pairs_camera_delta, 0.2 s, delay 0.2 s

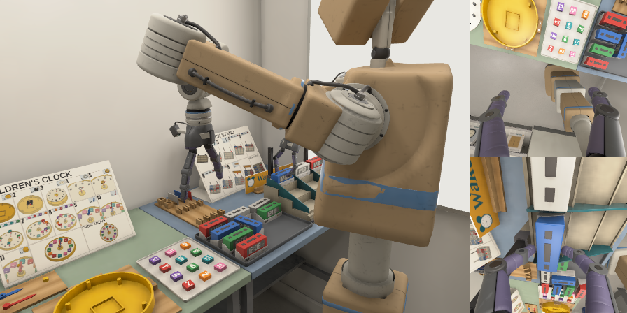R 202 65 1457, -23 96 17, 69 28 -66, 42, tips 0 -30 146, 0 29 146. L -78 65 833, 4 96 28, 50 -26 83, 126, tips 0 75 146, 0 -74 147. Base. Camera 636, -3 -96 -29

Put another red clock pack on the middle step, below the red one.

R: position x=-1 y=-46 z=-18 grip=+1 thumb thumb_x=+0 thumb_y=+0 thumb_z=+0 index index_x=+0 index_y=+0 index_z=+0 | L: position x=+0 y=+0 z=+0 rotation rx=+0.1 ry=+0.0 rz=+0.1 | base forward=+0 left=+0 turn_left=+0.0
